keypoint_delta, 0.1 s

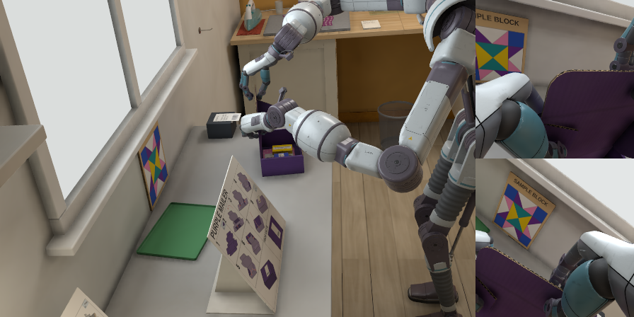R -33 845 2016, -15 99 0, -99 -15 0, 11, tips 21 40 153, 29 73 154, 6 70 154. L -38 950 1914, 6 73 68, 100 0 -9, 3, tips 21 -36 153, 30 -60 154, 6 -60 152. Base. Camera 1941, -6 48 87, 99 11 0

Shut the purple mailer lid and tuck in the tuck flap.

R500500500495500500504501500t500499501i500496500m500495500 L500501501496501499505501498t498483495i500507497m500505497 B500500500
